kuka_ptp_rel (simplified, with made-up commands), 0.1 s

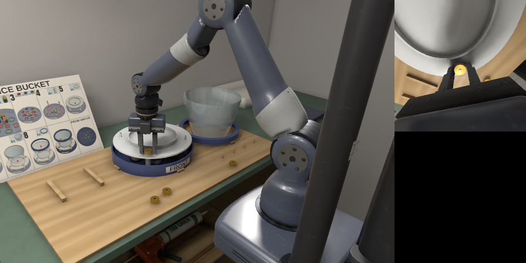R joints -11 43 85 0 52 56, 527 94 98, 1 0 -100, -70 -72 0, 31. Torso joints 549. Base. Camera -206 607 583, 64 -64 -42, -69 -72 4

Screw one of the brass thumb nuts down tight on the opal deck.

PTP_REL {A1 0.03, A2 -0.01, A3 0.11, A4 0.06, A5 -0.16, A6 -11.40}
